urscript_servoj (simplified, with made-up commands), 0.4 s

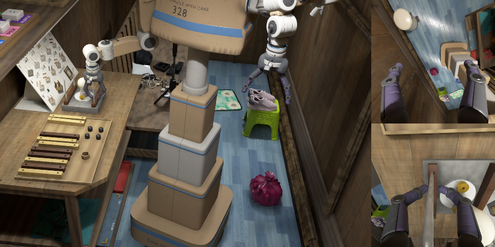R joints -10 -7 47 97 -7 -87 32, 169 -455 72, -4 -1 -100, 31 -95 -1, 18, tips 0 -18 145, 0 17 146. L joints 129 45 -125 92 -84 26 -140, 400 394 467, 0 0 -100, 0 -100 0, 126, tips 0 75 146, 0 -74 147. Torso joints 734. Base. Camera 1545 561 1113, -76 -29 -57, -41 91 7
right: servoj([-0.1716, -0.1235, 0.8118, 1.7008, -0.1237, -1.5140, 0.5565])
right: rq_move(218)
right: set_thumb([0.000, -0.018, 0.145])
right: set_index([0.000, 0.017, 0.146])
left: servoj([2.2491, 0.7842, -2.1835, 1.6034, -1.4587, 0.4572, -2.4422])
left: rq_move(0)
left: set_thumb([0.000, 0.075, 0.146])
left: set_index([0.000, -0.074, 0.147])
set_torso([0.734])
set_base([0.000, 0.000, 0.0000])

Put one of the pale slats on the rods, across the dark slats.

right: servoj([-0.0947, -0.0784, 0.8865, 1.6911, -0.2969, -1.5771, 0.2734])
right: rq_move(214)
right: set_thumb([0.000, -0.018, 0.146])
right: set_index([0.000, 0.018, 0.147])
